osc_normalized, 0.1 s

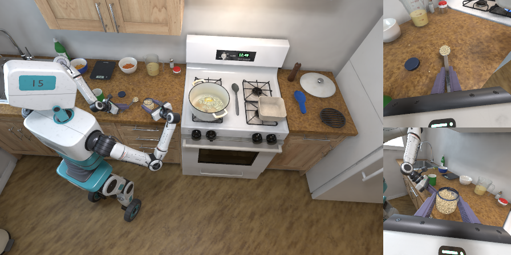R 441 -237 1128, 32 89 -34, 94 -34 0, 65. L 469 -5 943, 71 -19 -67, -25 -97 0, 13. Base. Camera -267 -852 2216, 51 22 -83, 43 -90 2

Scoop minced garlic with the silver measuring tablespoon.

[0.000, 0.000, 0.000, 0.000, 0.000, 0.000, 0.14, -0.008, 0.007, 0.138, 0.006, 0.030, -0.014, 1.00, 0.000, 0.000, 0.000]
